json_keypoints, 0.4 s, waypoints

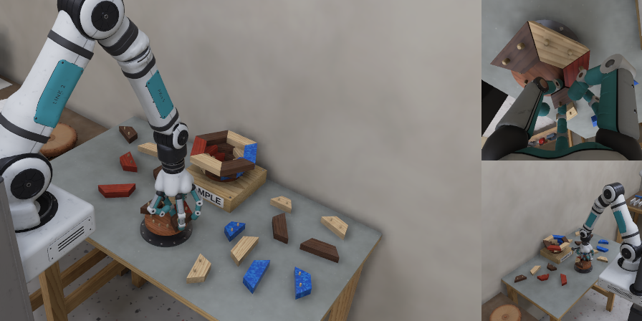R 435 -128 69, -2 -10 -99, -7 -99 10, 54, tips 0 -10 147, 26 -8 108, 28 37 150, -27 39 150, -25 -9 108. Base. Camera -464 -790 1048, 72 39 -58, 52 -85 8
{"arm": {"points": [437.5, -115.3, 188.2, 437.8, -91.0, 65.0, 432.4, -164.1, 72.6], "thumb": [0.0, -10.5, 146.8], "index": [25.7, -8.2, 108.2], "middle": [27.9, 37.4, 150.3], "ring": [-27.0, 38.9, 150.2], "little": [-25.3, -8.6, 108.3]}, "base": [0.0, 0.0, 0.000]}

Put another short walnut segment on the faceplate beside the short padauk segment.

{"arm": {"points": [437.5, -114.8, 185.5, 437.9, -89.8, 62.2, 432.3, -164.4, 70.0], "thumb": [0.0, -13.4, 146.8], "index": [25.8, -8.1, 108.1], "middle": [29.9, 40.5, 150.3], "ring": [-29.1, 41.9, 150.2], "little": [-25.8, -8.7, 108.5]}, "base": [-0.1, 0.0, 0.000]}
